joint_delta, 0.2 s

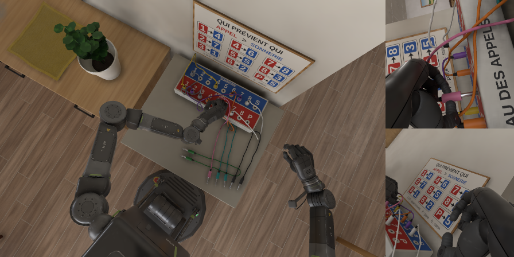R joints 99 46 -123 69 38 52 56, 611 -173 196, 33 72 -60, 25 55 80, 10, tips 17 29 106, 18 65 108, 6 43 74, -10 41 66, -21 39 60. L joints 72 38 -94 101 -16 -62 35, 626 165 104, 76 52 -38, -62 75 -22, 2, tips 17 -35 106, 18 -58 108, 6 -46 63, -10 -43 55, -22 -42 51. Torso joints 271. Base. Camera 339 71 1050, 12 10 -99, 64 -77 0

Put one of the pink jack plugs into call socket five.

R501500500500500500500501t500500500i499500500m500500500r500500500l499500500 L498499500501498497500498t501488494i502512494m500500500r500500500l500500500 B500500500
